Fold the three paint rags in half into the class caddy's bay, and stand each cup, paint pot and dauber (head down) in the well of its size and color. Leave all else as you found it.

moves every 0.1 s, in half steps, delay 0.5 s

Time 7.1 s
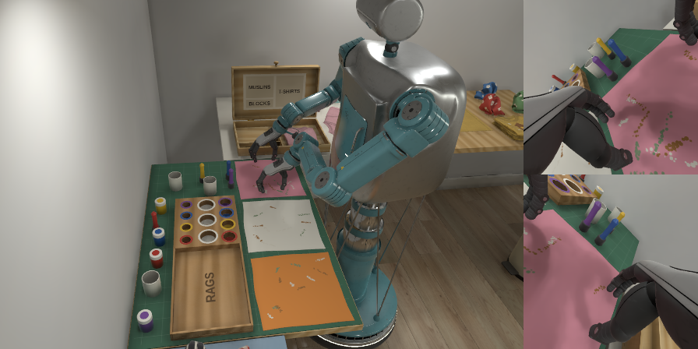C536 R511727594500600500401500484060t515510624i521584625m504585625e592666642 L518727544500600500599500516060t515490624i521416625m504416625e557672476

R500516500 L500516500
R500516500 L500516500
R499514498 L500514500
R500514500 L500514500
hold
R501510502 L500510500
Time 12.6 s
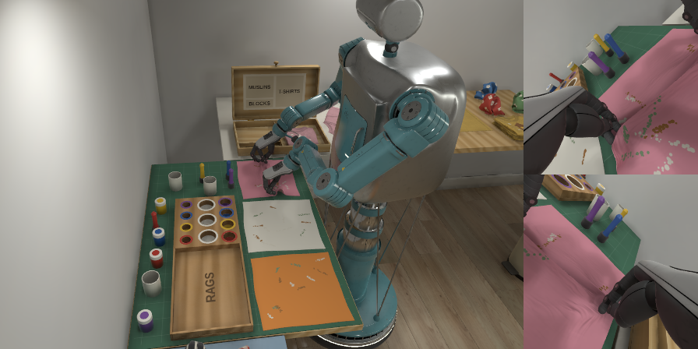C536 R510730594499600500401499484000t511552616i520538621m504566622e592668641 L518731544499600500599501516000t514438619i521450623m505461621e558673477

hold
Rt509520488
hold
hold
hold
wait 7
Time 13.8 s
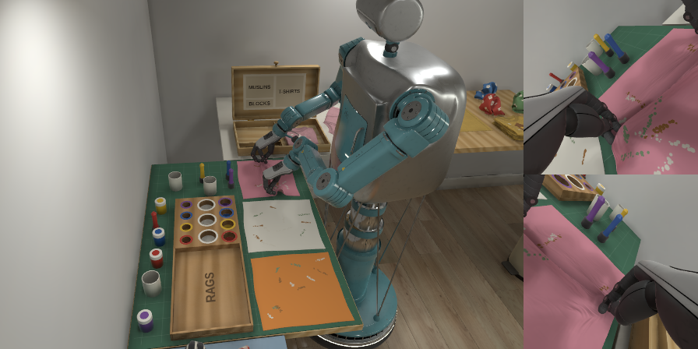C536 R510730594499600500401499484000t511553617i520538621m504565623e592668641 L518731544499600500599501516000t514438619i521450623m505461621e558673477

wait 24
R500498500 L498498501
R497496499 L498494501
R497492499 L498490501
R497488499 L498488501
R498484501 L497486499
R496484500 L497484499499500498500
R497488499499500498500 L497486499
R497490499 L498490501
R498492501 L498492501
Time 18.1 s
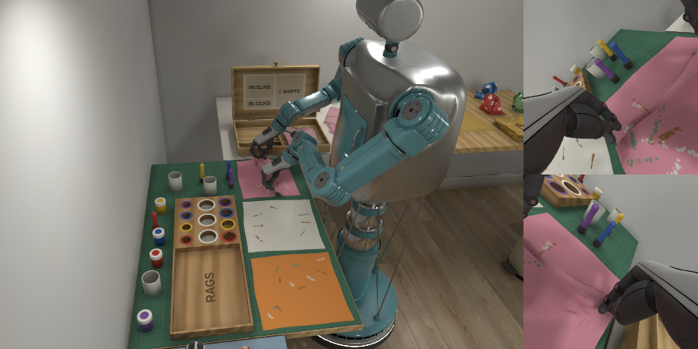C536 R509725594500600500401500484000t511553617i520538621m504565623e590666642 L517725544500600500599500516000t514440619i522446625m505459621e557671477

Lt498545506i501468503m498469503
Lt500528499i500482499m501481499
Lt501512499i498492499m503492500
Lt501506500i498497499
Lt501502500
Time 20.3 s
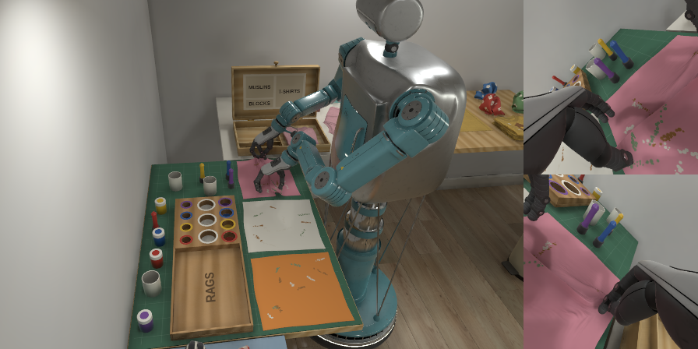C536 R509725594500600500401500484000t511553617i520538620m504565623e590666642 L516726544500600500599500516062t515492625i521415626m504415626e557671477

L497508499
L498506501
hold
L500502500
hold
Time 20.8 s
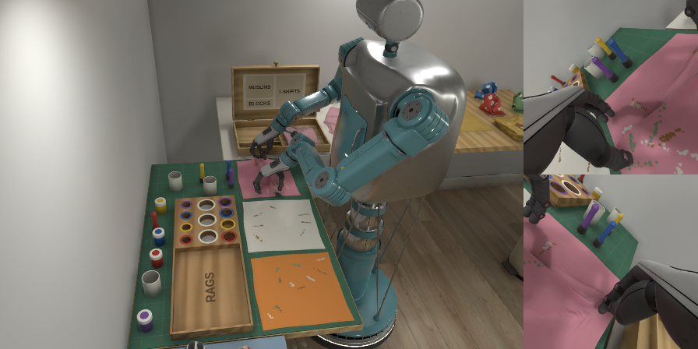C536 R509725594500600500401500484000t511553617i520538620m504565623e590666642 L516728544500600500599500516062t515492625i521415626m504415626e557672477

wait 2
L500502500
L500506500
L500508500
L500508500
hold
Lm501499500
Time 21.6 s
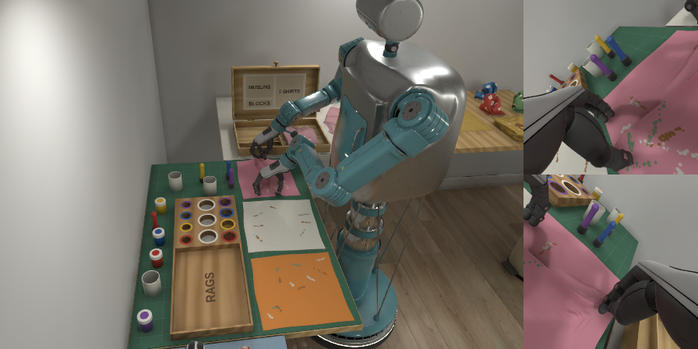C536 R509725594500600500401500484000t511553617i520538620m504565623e590666642 L515729544500600500599500516062t515492625i521415626m504415626e558672477

Lt501499500
L500504500
Li500499500
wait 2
Lt501497500i500503500m500503501
Lt500492500i500508500m500509501
Lt500488500i500512500m500512500
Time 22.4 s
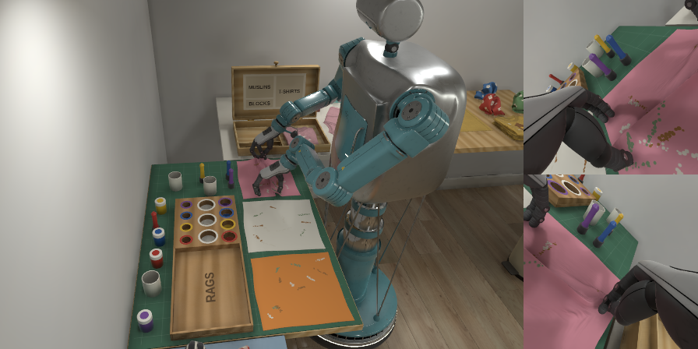C536 R509725594500600500401500484000t511553617i520538620m504565623e590666642 L515730544500600500599500516062t515492625i521415626m504415625e558672477

Lt500489500i500512500m500512500
L504504500t500489500i500512500m500499500
Lt500490500i500506500
Lt500490500i500506500
Lt501492498i500507498m501508499
Lt503476493i499518495m501516497
Lt504464485i499526490m501522495
Lt504466485i499523490m500517495
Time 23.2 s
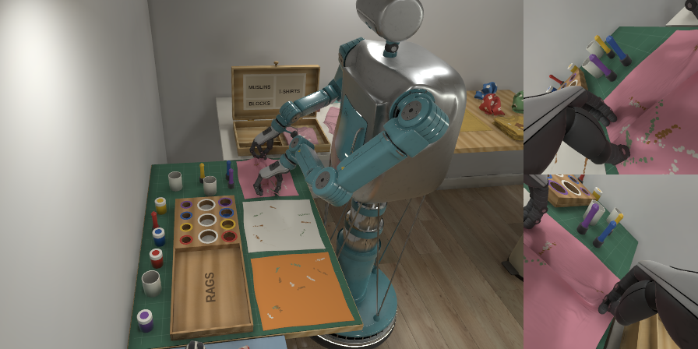C536 R509725594500600500401500484000t511553617i520538620m504565623e590666642 L515730544499600500599501516041t515482625i521429626m504423626e558672477

L499504498t503477489i500516493m500511497
Lt502484493i500514495m500504500
Lt501490497i500510497m500500502
L500504500t500495499i495506499
Lt501499501i498505500m500499502
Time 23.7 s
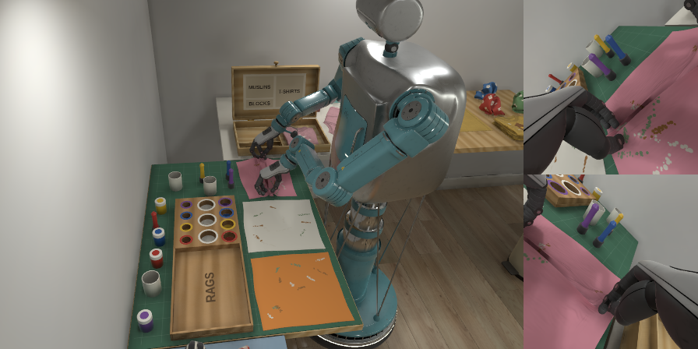C536 R509725594500600500401500484000t511553617i520538620m504565623e590666642 L515730544500600500599500516006t516461620i520446622m505434623e558672477

Lt501501502i499504500
L501506497t501502502i499503500
Lt502503502i499502500m500500501
Lt502503501
L502504499i500501500
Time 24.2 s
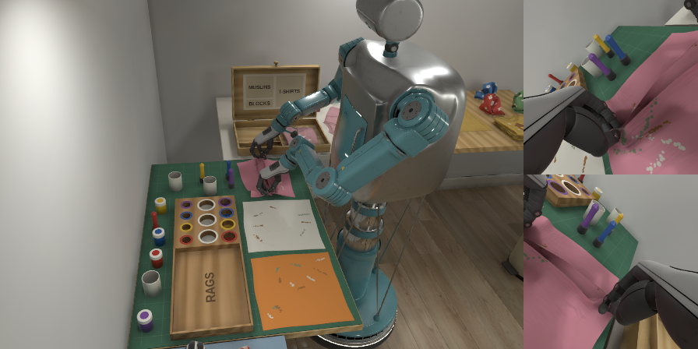C536 R509725594500600500401500484000t511553617i520538620m504565623e590666642 L515730544500600500599500516000t515458620i522446623m504441622e558672477

Lt502503501
Lt501503501
Lt501503501
Li500500501
Lt501503501
Lm500499501
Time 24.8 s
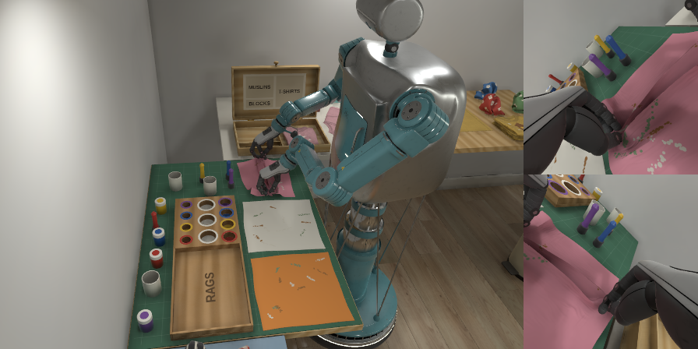C536 R509725594500600500401500484000t511553617i520538620m504565623e590666642 L515730544500600500599500516003t514462623i521448625m504441624e558672477

L502506499
Lm500500501
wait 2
Lt501502501i500499500m500499500
Lt501512502i501488502m499490501
Lt501527502i500475502m499477501
Lt501536501i500463501m500472501
Lt500533499i499464500m500469499
Lt500525497i500462496m501475498
Lt500508499i500468495m501481498
Lt500501500i500475494m500488498
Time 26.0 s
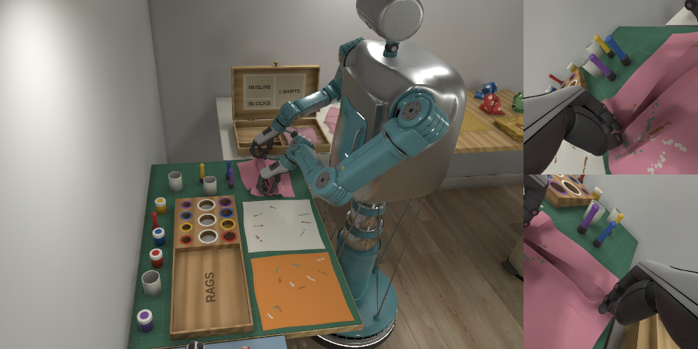C536 R509725594500600500401500484000t511553617i520538620m504565623e590666642 L515730544500600500599500516010t515467624i521446625m504438625e558672477

Lt500496501i500491498m500492499
Lt500496501i500508503m500498501
L499502498t500490502i500517505m500508502
Lt500482501i500521504m500512502
Lt501473500i500522502m500515501
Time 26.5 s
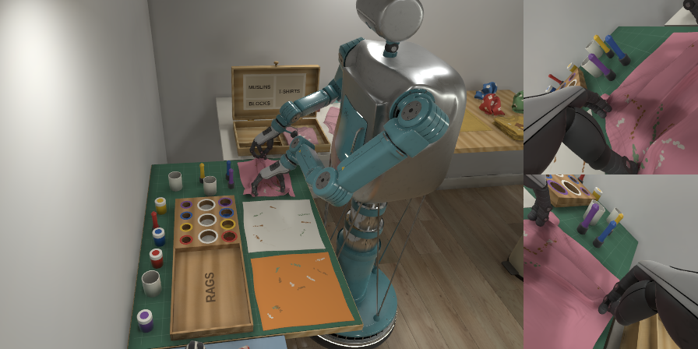C536 R509725594500600500401500484000t511553617i520538620m504565623e590666642 L515730544500600500599500516090t515504624i521397623m505402624e558672477

Lt501469498i500520500m500514500
Lt501479497i500514499m500511499
Lt501484497i500515498m500514499
Lt500495498i500513498m500513499
L504504498t500502500i500509499m500509500
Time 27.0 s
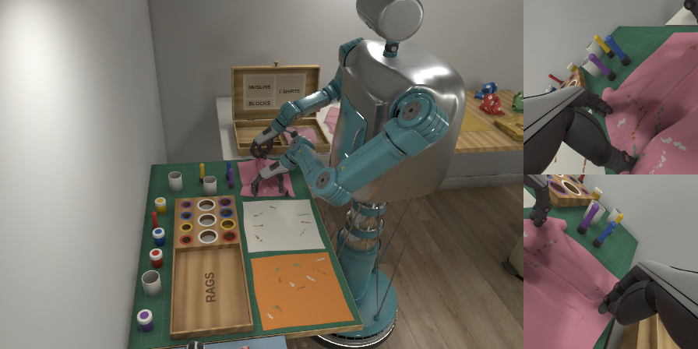C536 R509725594500600500401500484000t511553617i520538620m504565623e590666642 L515730544500600500599500516074t515495625i521409626m504403625e558672477

Lt499504501m500505501
Lt499504501
Lt499503501
Lm500502500
Lt500502501
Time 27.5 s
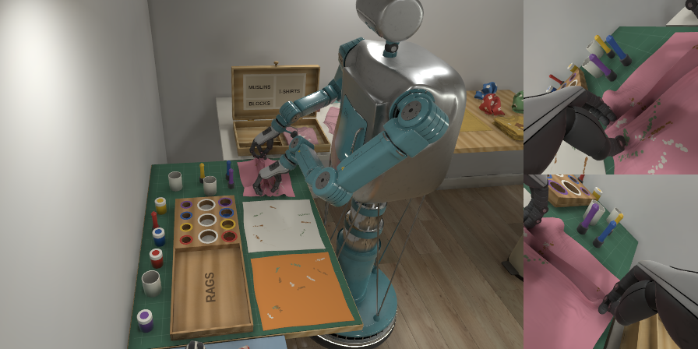C536 R509725594500600500401500484000t511553617i520538620m504565623e590666642 L515730544499600500599501516029t516469622i521427625m505424624e558672477

hold
Lt500502500
hold
hold
hold
L500500500500500500500
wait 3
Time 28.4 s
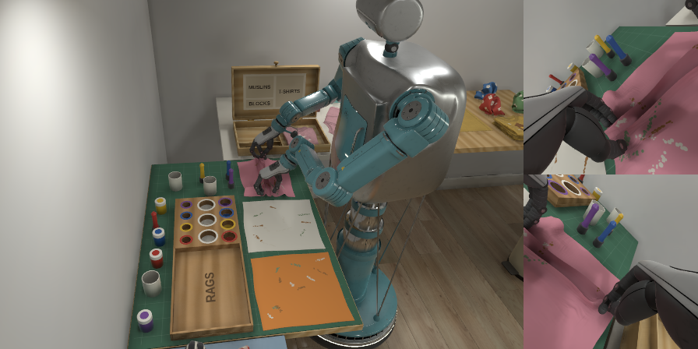C536 R509725594500600500401500484000t511553617i520538620m504565623e590666642 L515730544500600500599500516033t515476624i521430625m505426625e558672477

hold
Lt500503501i500498501m500499500
L503502501t500513503i500487503m499489502
L504504500t500526502i500477502m499476501
Lt500529500i500474500m500473500
L501506497499500498500t501527497i500473497m500476498
Lt501523495m500483497
Lt501517495i500494499m500487498
Lt500504498i500501500
Lt500493502i500505502m500503501
Lt500477505i500513503m500514501
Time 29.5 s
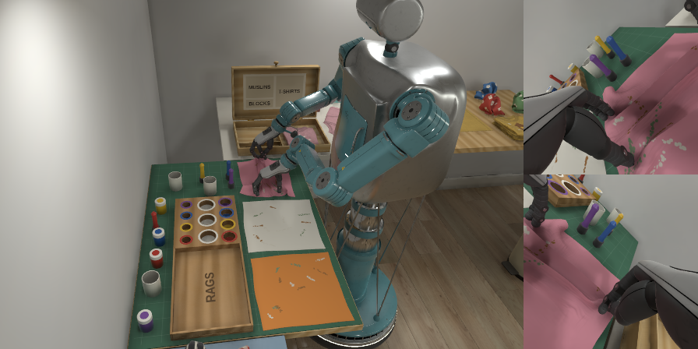C536 R509725594500600500401500484000t511553617i520538620m504565623e590666642 L515730544499600500599501516076t515497627i521407627m504405626e558672477

L503500501t500467505i500521503m500519501
Lt500478503i500515502m500513501
Lt500492501i500506500
L502506499t500502499i500499499
Lt500505499i500497499m500499500
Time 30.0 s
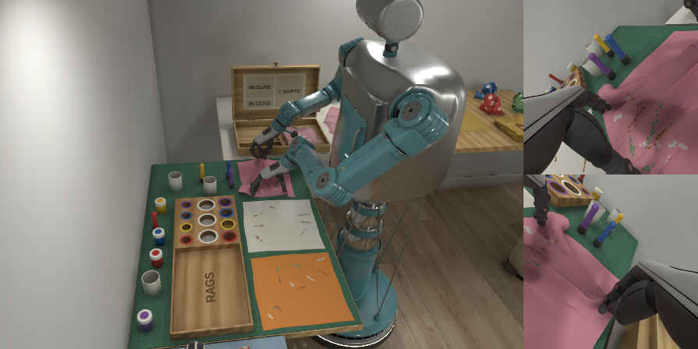C536 R509725594500600500401500484000t511553617i520538620m504565623e590666642 L515730544500600500599500516096t516511623i521398625m504393624e558672477

Lt500506499i500496499
L504504498t500507499
Lt500507499i500497499
L504504500t500507499m500499500
Li500498500
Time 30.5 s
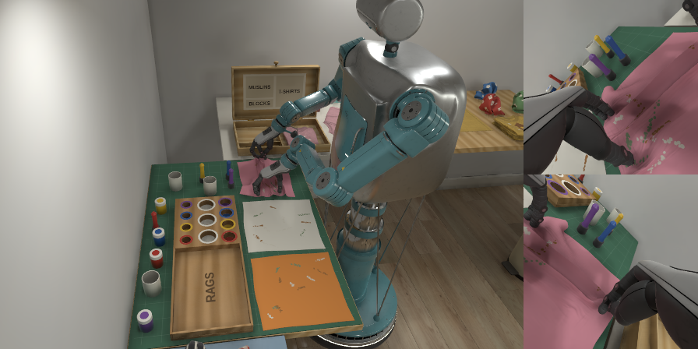C536 R509725594500600500401500484000t511553617i520538620m504565623e590666642 L516730544500600500599500516067t515492627i521411627m504408626e558672477

Li500499500
L504502500t500504499i500499500
hold
L504504500
hold
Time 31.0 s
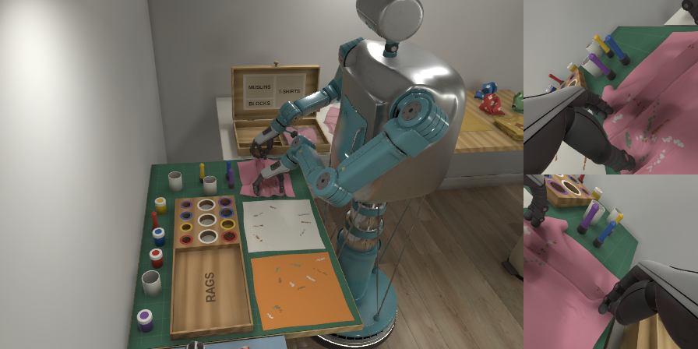C536 R509725594500600500401500484000t511553617i520538620m504565623e590666642 L516730544500600500599500516075t515497626i521407626m504407625e558672477

L504502500t501502500m500501500
hold
hold
hold
L503502501
L504502500
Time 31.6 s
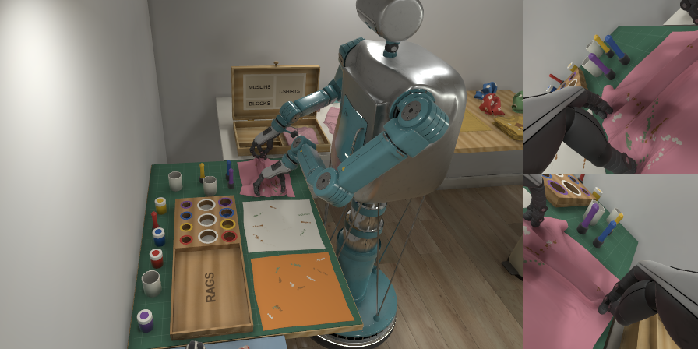C536 R509725594500600500401500484000t511553617i520538620m504565623e590666642 L517730544500600500599500516080t515501625i521406626m504405625e559673477

hold
L504502500
hold
hold
L503502501
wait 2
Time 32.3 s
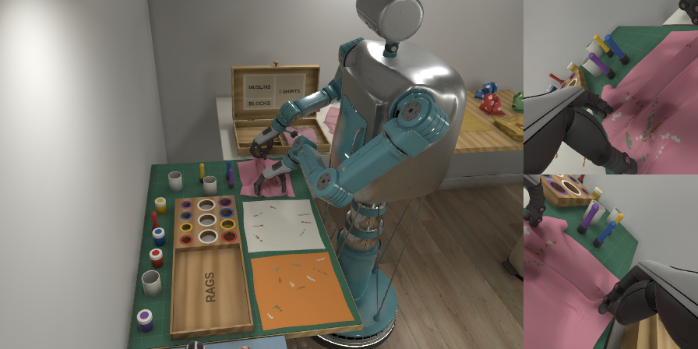C536 R509725594500600500401500484000t511553617i520538620m504565623e590666642 L517730544500600500599500516081t515502625i521406626m504405625e559673477

L501498502502502499500
L500492504t500492500i500506500m500505500
L497490503t501476501i500515501m500510500
L496490502t502461497i499525499m500514499
L498492501t502460492i499526497m500515498
Lt499514498i500494499m500501500
Lt498522501i501490500m500501501
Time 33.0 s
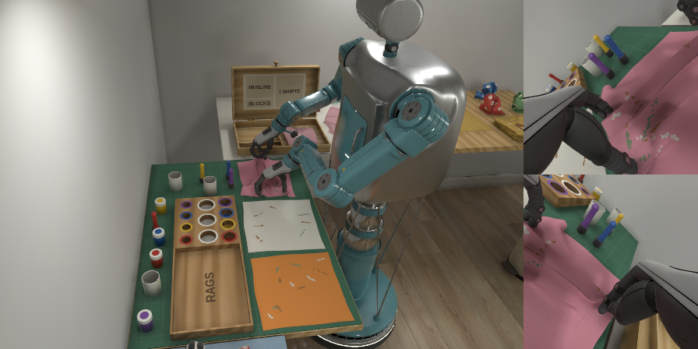C536 R509725594500600500401500484000t511553617i520538620m504565623e590666642 L518730545500600500599500515081t515502625i521406626m504406625e559673477

Lt498520503i501493501m500503502
Lt499500500i501504500m500504501
Lt500495500i500505500m500505500
Lt501487498i500507499m500504499
L504500500t500496500i500504500
